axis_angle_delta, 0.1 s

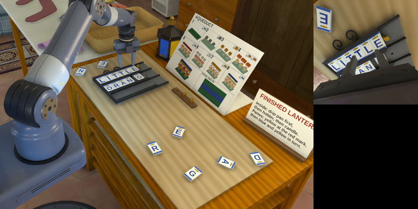R 620 261 74, 0 -1 -100, 93 -36 0, 51. Base. Camera -189 -713 878, 56 53 -64, 72 -69 6

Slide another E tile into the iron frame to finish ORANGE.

position: -1.3 5.0 0.0; rotation: -0.01 0.01 -1.00 9.0
base: 0.0 0.0 0.0
